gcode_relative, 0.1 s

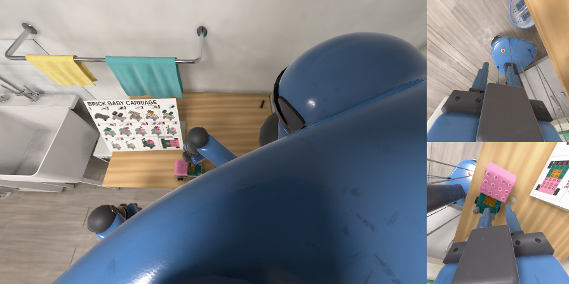R 306 -90 141, 9 20 -98, 99 -8 8, 33. L 265 234 91, 0 0 -100, 0 -100 0, 40. Base. Head -38 66. Camera 77 -37 825, 32 -25 -91, -62 -78 0

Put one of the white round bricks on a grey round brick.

T1 G91 G1 X11.0 Y-2.2 Z-8.4 A-0.6 B0.0 C6.7 S33.3
